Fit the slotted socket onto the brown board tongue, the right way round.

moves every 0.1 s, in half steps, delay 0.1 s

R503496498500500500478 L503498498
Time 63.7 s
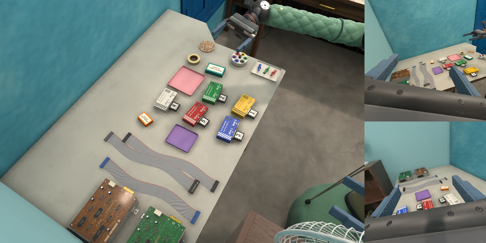C558 R538678450430507429428493569110e700697476 L580641295426507567563543565110e698736249

R500504484503494501500
R492516460507486500500
R484528435513478502500
R480536416517472501500
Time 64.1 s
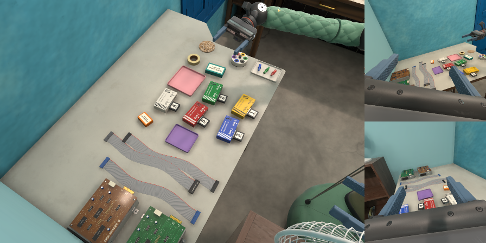C558 R537681445435509424424491564088e697697476 L580642295426507567563543565110e698736249

R479540408519468500500
R480540409519468500500
R481536411519468500500
R480536409519466500500
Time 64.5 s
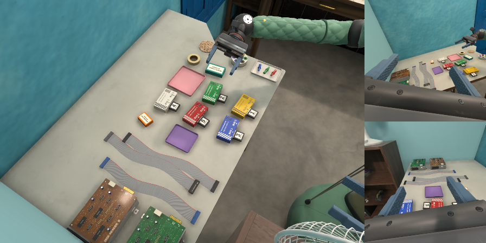C558 R532690425454520413411483543088e684695479 L580642295426507567563543565110e698736249

R482538413519466500500
R482536413520466502500
R482534417520468502500
R481534418519466500500
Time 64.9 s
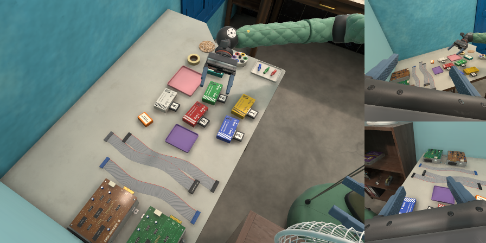C558 R527699406476532408404478517088e666690482 L580642295426507567563543565110e698736249

R483534422519468500500
R483532422520468502500
R483532422520468502500
R482532424520466502500
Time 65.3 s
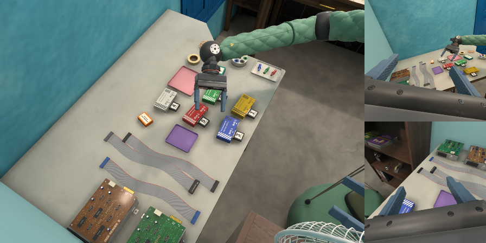C558 R523707389499544410403477490088e646685481 L580642295426507567563543565110e699736249

R484532423520466502500
R483534426520468502500
R482534429518470503500
R482532429518468503500 L504496500
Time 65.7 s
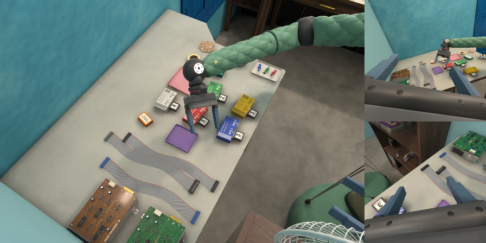C558 R518715373519556420409479464088e625684472 L580642295426507567563543565110e699736249

R482532429520468502500
R482532429520468502500
R482534429521468504500
R483534430521466504500
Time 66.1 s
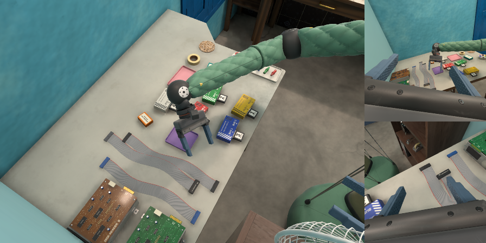C558 R514723358536567435421485440088e608686456 L580642295426507567563543565110e699736249

R483534433520468502500
R482534436520468502500e430504397
R485532441518472503500
R487528447516474504500
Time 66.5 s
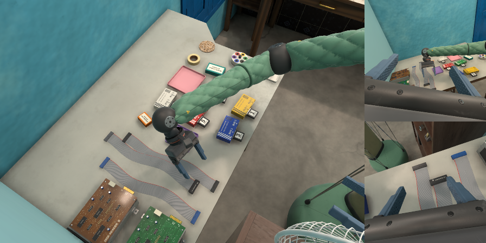C558 R510732344549575456438494421088e592687437 L580642295426507567563543565110e699736249

R490520461514480503500
R494510475508488502500
R499504487504494502500
hold
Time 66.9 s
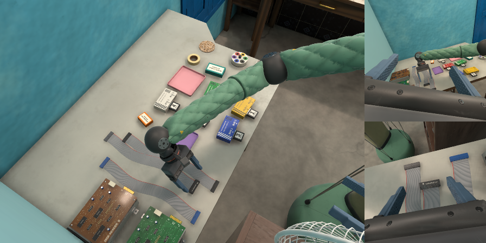C558 R507736337553579468449500414088e584686425 L580642295426507567563543565110e698736249

hold
hold
hold
hold
R503496498
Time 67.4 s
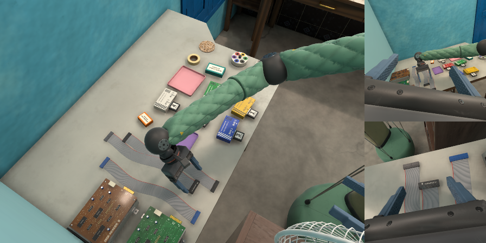C558 R507736337552579469449499414088e584685424 L580641295426507567563543565110e699736249

R504494500
R504494500
hold
hold
R503500498502500499482
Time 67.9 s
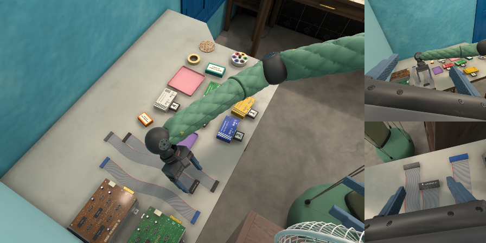C558 R508736337552579469449499414088e584685425 L580641295426507567563543565110e698736249

R508516490502502499500
R513534483500504500500
R511538484500504500500
R506532491
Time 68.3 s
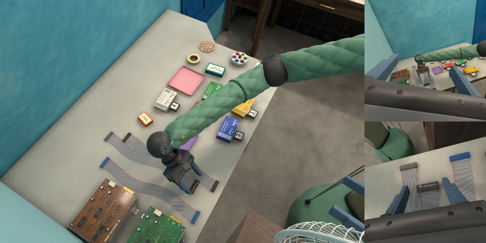C558 R509741334552579468448500415070e585687423 L580642295426507567563543565110e698736249

R503520498
R503512501
R503502501
hold
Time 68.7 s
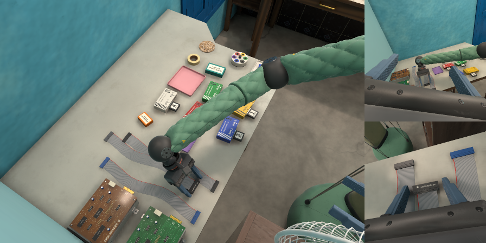C558 R509746334552579468447500415070e586688422 L580641295426507567563543565110e698736249

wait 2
R502496499500500500460
R502496499500500500460
R502496499500500500460
R503496501500500500460
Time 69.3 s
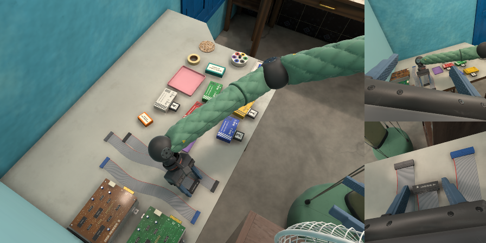C558 R509746334552579468447500415058e586689422 L580641295426507567563543565110e699736249

R504496500501500502490
R503496498501500502490
R502496499500500500490
hold
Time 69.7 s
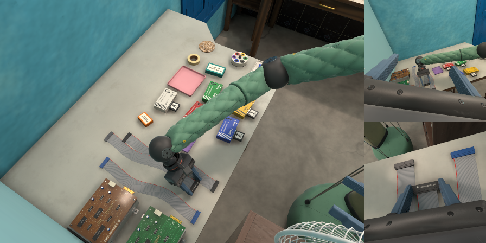C558 R509746334552579468447500415054e586689422 L580641295426507567563543565110e698736249

hold
hold
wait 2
R500484500500504500500
R496472500500510500500
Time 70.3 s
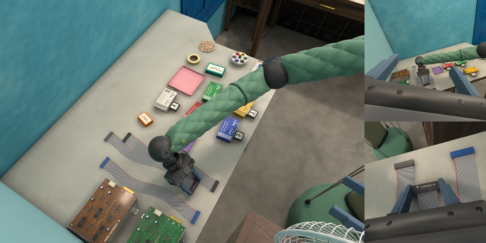C558 R509746334552579468447500415054e586689422 L580641295426507567563543565110e698736249

R489466502500522500500
R480468503500532500500e508506505
R472472503498536501500
R466474502500538500500
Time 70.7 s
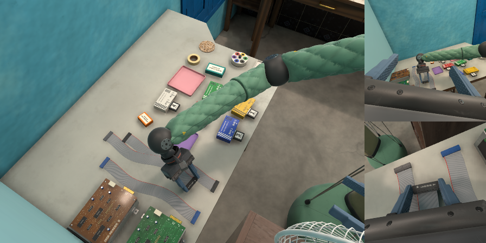C558 R505740335545579459433500426054e587688425 L580641295426507567563543565110e698736249

R458478504500538500500
R452480506501538502500
R449484505501538502500
R445484506500538500500
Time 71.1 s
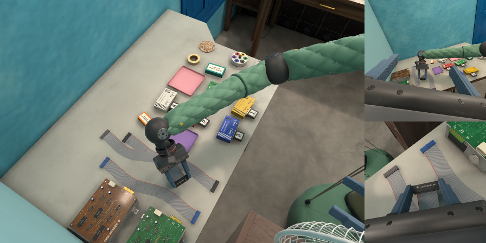C558 R496736336532579448415501448054e588688427 L580642295426507567563543565110e698736249

R442486505498540501500
R441488503499538503500
R438492502501538502500e488502472
R439494500501538502500e486502466
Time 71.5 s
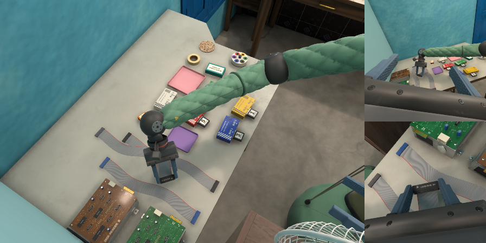C558 R482734337516579441403500474054e587688427 L580641295426507567563543565110e698736249

R441496499501538502500e486500469
R441494499501538502500e484498470
R441496496501538502500
R443498495500540500500
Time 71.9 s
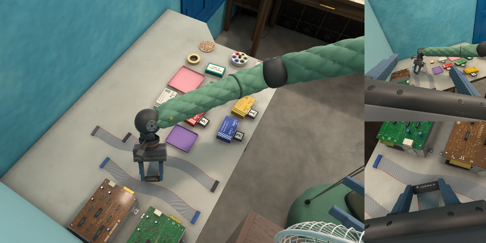C558 R469734337499579439400500502055e586688423 L580642295426507567563543565110e699736249

R450498491500538500500
R456500489501538502500
R459498487501538502500
R466498486499538503500
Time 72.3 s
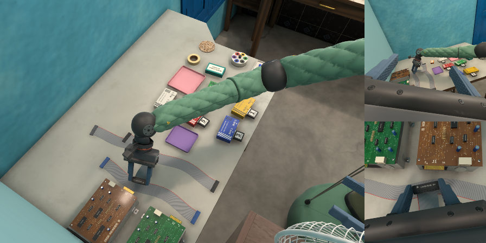C558 R458735335483579442405501530054e584688418 L580642295426507567563543565110e698736249

R476498484499532503500
R487498487501524502500
R491498489500516500500
R495498491500508500500
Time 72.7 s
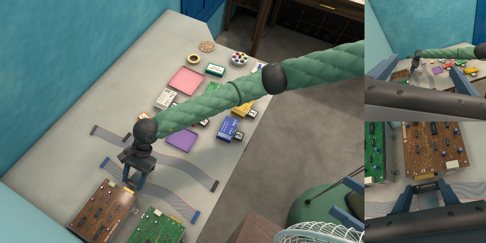C558 R452735332470579447413500549054e584689416 L580641295426507567563543565110e699736249

hold
hold
hold
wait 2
R503494498
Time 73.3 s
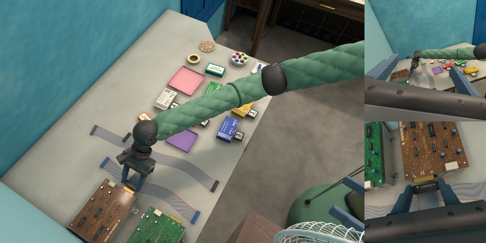C558 R452735331469579447414500551054e584690415 L580641295426507567563543565110e698736249

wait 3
R503496498500502500500
R501496495501504502500
Re494504475
R501496495
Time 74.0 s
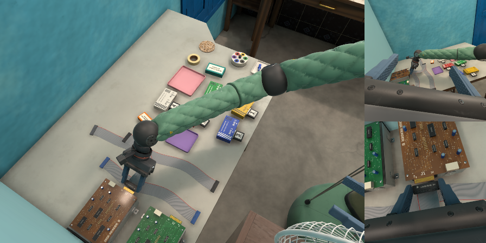C558 R452735331468579448415500552054e584690415 L580641295426507567563543565110e698736249

R500496493
R498496492
R498496489
R497496488498500501500
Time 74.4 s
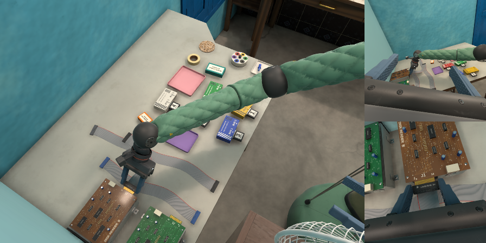C558 R451735330468579448415500552054e584690413 L580641295426507567563543565110e699736249

R493496485497500502500
R491496482
R491496482
R492496484
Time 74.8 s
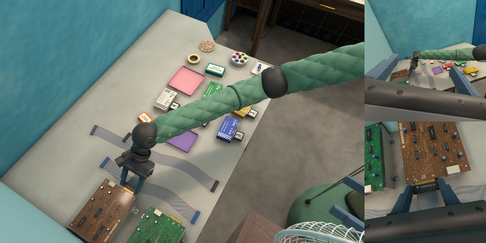C558 R451735329468579448415500552054e583690411 L580641295426507567563543565110e699736249

R494496483
R496496486
R500496496
R503496501499500503500
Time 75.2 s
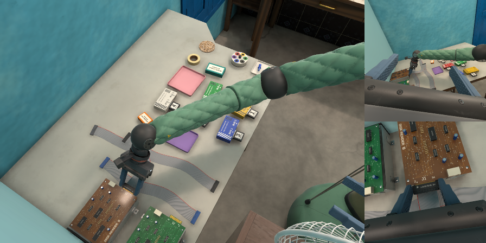C558 R450735328469580448415500552055e582690411 L580641295426507567563543565110e699736249

R504496502
R505496501500500500500
R504496500500500500500 L505496501
L504496500
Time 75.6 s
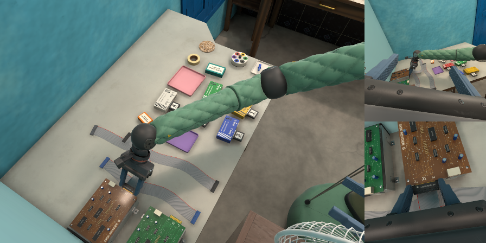C558 R450735328468579448415500552055e583690412 L580642294426507567563543565110e699736249

R507496503 L504496500
hold
R505496501502500499516
hold
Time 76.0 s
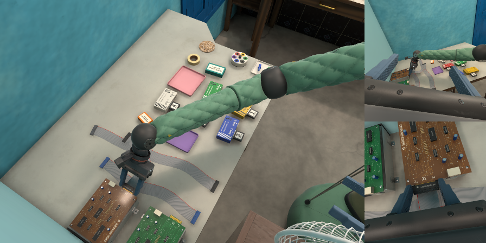C558 R450735328468579448415500552055e583690412 L580641295426507567563543565110e699736249

L503498498
hold
hold
R502496499 L503498498
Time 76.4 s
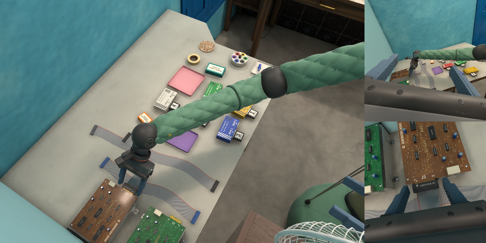C558 R451735329468579448415500552071e583690412 L580641295426507567563543565110e699736249

hold
hold
R503494498
R504492500
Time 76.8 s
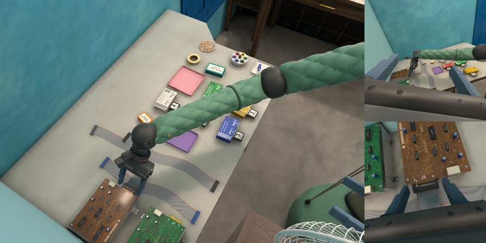C558 R451735329468580448415500552071e583690412 L580642295426507567563543565110e699736249

R508478505
R511458514
R516432523
R520412530
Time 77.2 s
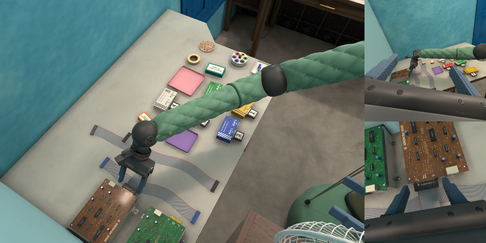C558 R452731330468580448415500552071e583689415 L580642295426507567563543565110e699736249

R521408531e498484532
R521422527
R515446517
R509464511 L501496497
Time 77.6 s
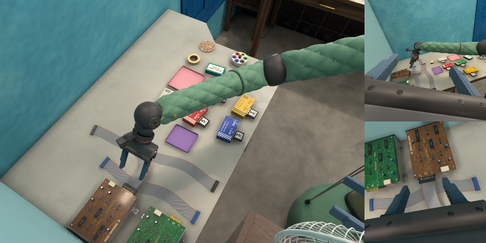C558 R456714336468579448415500552071e584686424 L580642295426507567563543565110e699736249

R507482503
R504490502
hold
hold
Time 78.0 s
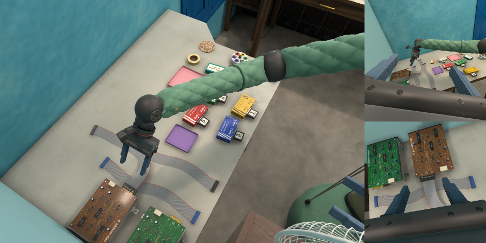C558 R456710338468580448415500552071e584684426 L580641295426507567563543565110e698736249

hold
hold
hold
hold
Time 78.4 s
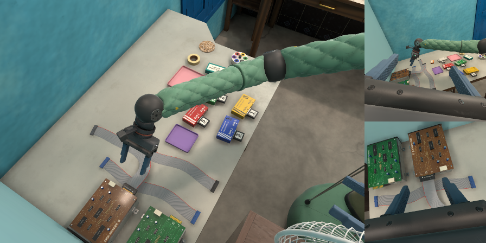C558 R456710338468580448415500552071e584684427 L580641295426507567563543565110e698736249

hold
hold
hold
hold
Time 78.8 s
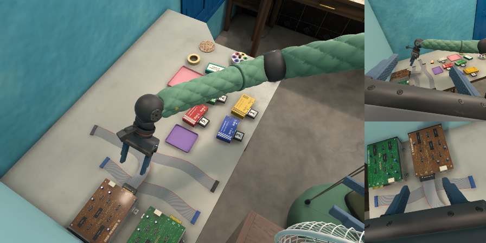C558 R456710338468580448415500552071e584684427 L580641295426507567563543565110e698736249

done
